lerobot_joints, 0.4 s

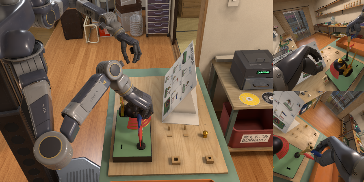R joints 71 67 -83 121 45 -90 54, 436 -271 294, -8 1 -100, 97 -23 -8, 13, tips 15 32 124, 24 60 125, 6 60 125, -10 43 56, -22 42 51. L joints 60 86 -101 111 88 -24 24, 464 64 330, -3 -49 -87, -83 49 -25, 19, tips 15 -30 125, 24 -63 125, 6 -63 126, -10 -40 66, -21 -39 60. Torso joints 715. Base. Camera 310 -951 975, 13 77 -63, 98 -19 -3
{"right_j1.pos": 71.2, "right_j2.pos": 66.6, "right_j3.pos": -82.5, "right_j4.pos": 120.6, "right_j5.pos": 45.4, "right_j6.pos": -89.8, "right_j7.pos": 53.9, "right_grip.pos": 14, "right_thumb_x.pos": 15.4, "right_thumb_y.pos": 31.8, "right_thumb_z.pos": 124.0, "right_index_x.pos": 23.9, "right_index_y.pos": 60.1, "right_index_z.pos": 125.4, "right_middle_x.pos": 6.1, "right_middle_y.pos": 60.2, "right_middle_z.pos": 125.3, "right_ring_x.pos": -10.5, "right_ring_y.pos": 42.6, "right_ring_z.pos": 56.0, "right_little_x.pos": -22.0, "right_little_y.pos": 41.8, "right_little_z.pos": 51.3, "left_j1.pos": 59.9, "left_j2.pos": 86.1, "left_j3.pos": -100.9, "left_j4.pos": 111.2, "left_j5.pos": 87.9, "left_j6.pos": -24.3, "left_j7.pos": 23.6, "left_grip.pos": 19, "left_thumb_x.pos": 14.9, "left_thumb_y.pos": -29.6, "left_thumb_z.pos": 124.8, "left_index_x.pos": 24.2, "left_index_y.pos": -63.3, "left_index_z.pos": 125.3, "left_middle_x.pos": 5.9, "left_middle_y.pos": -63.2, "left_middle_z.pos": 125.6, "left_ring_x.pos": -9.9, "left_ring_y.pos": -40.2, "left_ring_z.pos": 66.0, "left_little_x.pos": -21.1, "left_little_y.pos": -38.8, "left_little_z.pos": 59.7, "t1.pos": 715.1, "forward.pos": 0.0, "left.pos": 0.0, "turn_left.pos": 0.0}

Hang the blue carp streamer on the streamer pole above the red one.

{"right_j1.pos": 72.8, "right_j2.pos": 65.2, "right_j3.pos": -84.4, "right_j4.pos": 121.2, "right_j5.pos": 43.4, "right_j6.pos": -87.6, "right_j7.pos": 52.8, "right_grip.pos": 0, "right_thumb_x.pos": 16.2, "right_thumb_y.pos": 44.4, "right_thumb_z.pos": 121.0, "right_index_x.pos": 22.7, "right_index_y.pos": 53.2, "right_index_z.pos": 123.3, "right_middle_x.pos": 6.0, "right_middle_y.pos": 54.3, "right_middle_z.pos": 123.2, "right_ring_x.pos": -10.7, "right_ring_y.pos": 42.8, "right_ring_z.pos": 55.7, "right_little_x.pos": -21.6, "right_little_y.pos": 41.8, "right_little_z.pos": 51.2, "left_j1.pos": 59.9, "left_j2.pos": 86.1, "left_j3.pos": -100.9, "left_j4.pos": 111.1, "left_j5.pos": 88.0, "left_j6.pos": -24.3, "left_j7.pos": 23.5, "left_grip.pos": 20, "left_thumb_x.pos": 14.8, "left_thumb_y.pos": -29.2, "left_thumb_z.pos": 124.8, "left_index_x.pos": 24.0, "left_index_y.pos": -63.7, "left_index_z.pos": 125.8, "left_middle_x.pos": 5.9, "left_middle_y.pos": -63.2, "left_middle_z.pos": 125.6, "left_ring_x.pos": -9.9, "left_ring_y.pos": -40.3, "left_ring_z.pos": 65.9, "left_little_x.pos": -20.9, "left_little_y.pos": -38.7, "left_little_z.pos": 59.8, "t1.pos": 715.1, "forward.pos": -0.1, "left.pos": 0.1, "turn_left.pos": 0.0}
